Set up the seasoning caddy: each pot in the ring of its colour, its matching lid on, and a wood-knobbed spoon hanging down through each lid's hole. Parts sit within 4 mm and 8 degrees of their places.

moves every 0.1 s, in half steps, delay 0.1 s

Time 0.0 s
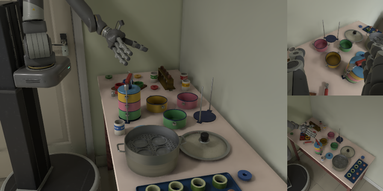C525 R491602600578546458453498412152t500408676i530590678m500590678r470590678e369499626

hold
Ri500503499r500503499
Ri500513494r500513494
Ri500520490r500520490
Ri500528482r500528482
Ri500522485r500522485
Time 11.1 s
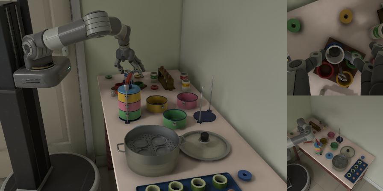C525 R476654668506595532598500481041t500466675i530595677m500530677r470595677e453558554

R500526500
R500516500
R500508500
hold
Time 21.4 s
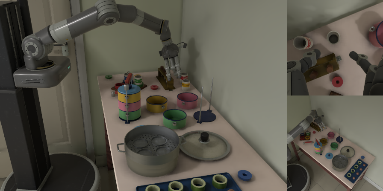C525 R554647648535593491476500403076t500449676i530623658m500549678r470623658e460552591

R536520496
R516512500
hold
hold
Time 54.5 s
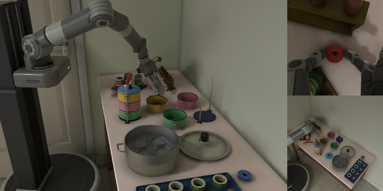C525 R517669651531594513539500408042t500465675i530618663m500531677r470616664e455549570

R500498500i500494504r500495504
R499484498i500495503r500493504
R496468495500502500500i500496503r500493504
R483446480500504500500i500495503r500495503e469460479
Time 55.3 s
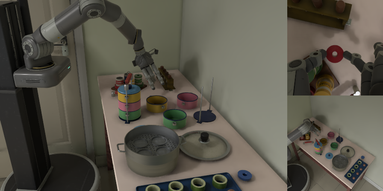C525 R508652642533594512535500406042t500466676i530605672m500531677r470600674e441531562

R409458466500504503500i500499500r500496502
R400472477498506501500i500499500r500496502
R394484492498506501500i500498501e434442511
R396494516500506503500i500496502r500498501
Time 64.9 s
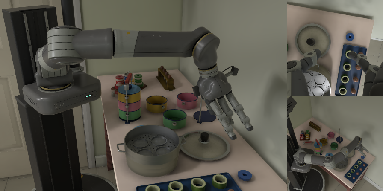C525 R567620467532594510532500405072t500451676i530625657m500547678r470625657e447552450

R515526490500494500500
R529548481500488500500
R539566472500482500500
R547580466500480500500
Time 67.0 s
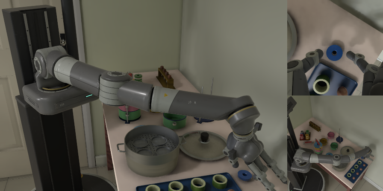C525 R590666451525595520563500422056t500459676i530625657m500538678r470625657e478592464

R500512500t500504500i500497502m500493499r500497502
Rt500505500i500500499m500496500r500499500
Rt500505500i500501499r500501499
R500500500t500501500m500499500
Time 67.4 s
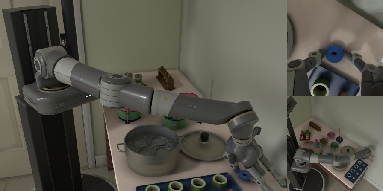C525 R591669451525595520563500422044t500464676i530623658m500532678r470623658e478594464

Rt500503499i500500501m500492498r500498502
Rt500507498i500496504m500486496r500493506
Rt500509498i500493506m500485496r500493506
R500498500t500510497i500493506m500485496r500492506
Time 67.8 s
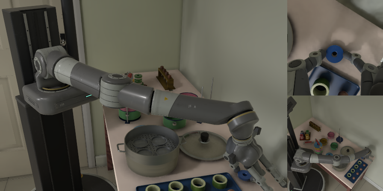C525 R591669451525595520563500422042t500465676i530623659m500530677r470621660e478594464

R498486501i500492506r500492506
R498472507i500492506r500492506
R488456529500496500500t500510498i500492506r500492505
R478448555500492500500i500492505r500492505
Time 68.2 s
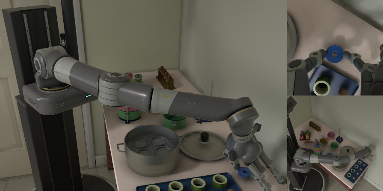C525 R590665452525595520563500422042t500465675i530613666m500530677r470612667e478592463

R468448574500488500500i500492505r500492505
R461452585501486502500i500492505r500492505
R454458585501486502500i500492505r500492505
R448462585501486502500i500493504r500493504
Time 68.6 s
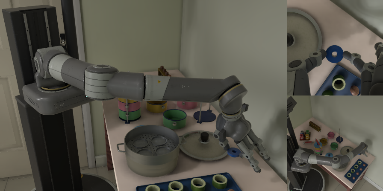C525 R583654469524595522569499428042t500465676i530604672m500530677r470602673e469583456

R443466584503486500500e461474475
R440470584503486500500
R437478584501486502500
R436484585501484502500
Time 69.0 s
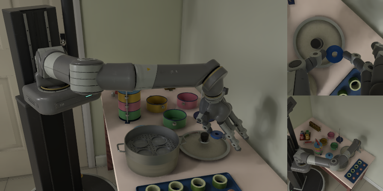C525 R568647490522595524577499436042t500465676i530599675m500530677r470597676e458573449

R438490585501484502500i500498500
R441494588503486503500
R442498590503486503500i500498501e490488498
R441498591501486502500i500498501e494492499
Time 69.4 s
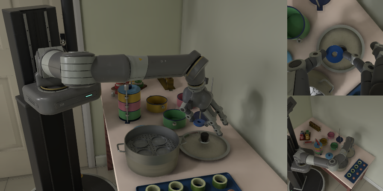C525 R555645509518595527584499445042t500465676i530597675m500530677r470597676e454569448

R440496587501486502500
R440492587501486502500
R440488587501488502500
R438486585501488502500
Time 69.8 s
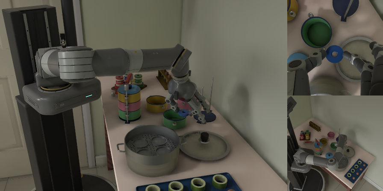C525 R541644529515595528589500453042t500465676i530595676m500530677r470597676e453564449

R441482586501486502500e509482511
R444482589501486502500e517484514
R451482591501486502500
R456484594500484500500
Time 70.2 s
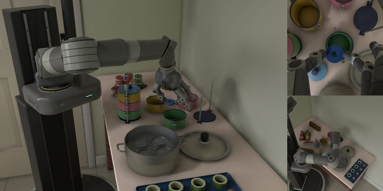C525 R529640549512595530593500463042t500465676i530595676m500530677r470597676e457558454

R464486598500484500500
R470488601503484500500
R471490602503482500500e557498549
R470494601501482502500e559500555
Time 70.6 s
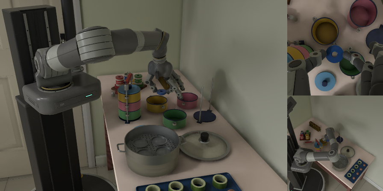C525 R521637571508595531597500475042t500465676i530595676m500530677r470597676e469555464

R470498601500484500500e557496562
R470498601500486500500
R467498601502486499500
R466500599503484500500
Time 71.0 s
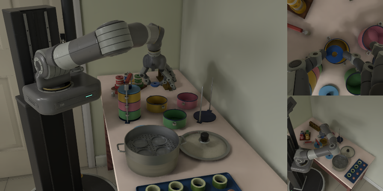C525 R514637594504595532599500487042t500465676i530595676m500530677r470597676e481553479

R464500598503484500500
R463498599500484500500e545504579
R464496600500484500500
R467498601502484499500
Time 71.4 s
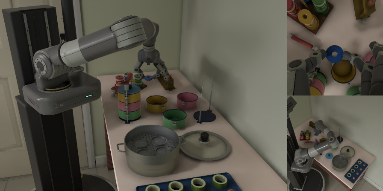C525 R506637616500595532600500499042t500465676i530595676m500530677r470597676e491553498

R468498599502486499500
R470496601502486499500
R474496603502486499500
R475498601503488500500e520520595
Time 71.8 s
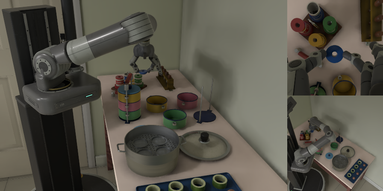C525 R500637639497595532599500511042t500465676i530595676m500530677r470597676e497554520

R473500601501488502500e514522595
R468504599502486499500e508522597
R456512591502482499500
R442520577502480499500
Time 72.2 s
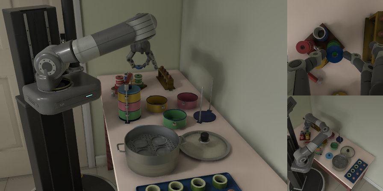C525 R492638661492595531598501522042t500465676i530595676m500530677r470597676e499559541

R432532549502480499500
R430540525502482499500
R450538508503488500500
R473528505503494500500
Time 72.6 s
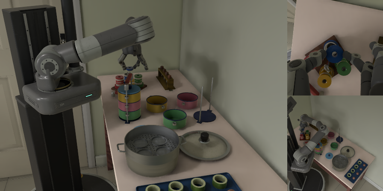C525 R478646668489595530594500535042t500465676i530595676m500530677r470597676e499564551

R488516502
R497504500
hold
hold
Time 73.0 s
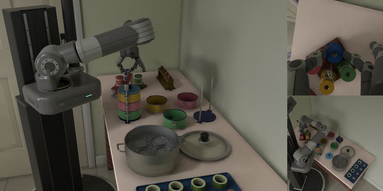C525 R477648669489594531593500536042t500465676i530595676m500530677r470597676e499565551

R500508500
R500516500
R502520499
R500520500
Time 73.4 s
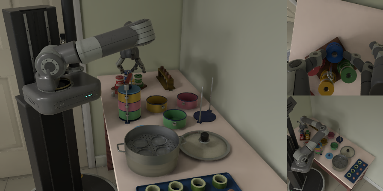C525 R477651669489595531594500535042t500465676i530595676m500530677r470597676e499566552

R499516498
R499510498
hold
hold
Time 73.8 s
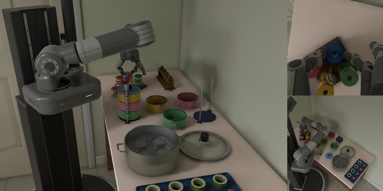C525 R477653669488594531594500535042t500465676i530595676m500530677r470597676e500567552

hold
R500502500t500505499m500493498
Rt500499500m500499500
Rt500498500m500501500
Rt500497500m500502500
R499500498t500496500m500504500
R499494498t500494500i500508496m500508500r500508496e502504499
R500482500t500495500i500517491r500516491
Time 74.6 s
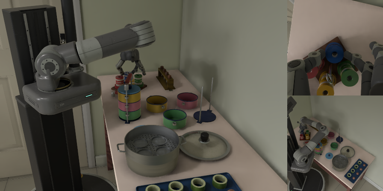C525 R477653669489594531594500535047t500462676i530595676m500533678r470597676e500567552

R504470502t500497500i500517490r500520487
R518464509500508500500i500516489r500516488
R537466516501516502500i500515489r500512490
R560476528501524502500r500509493
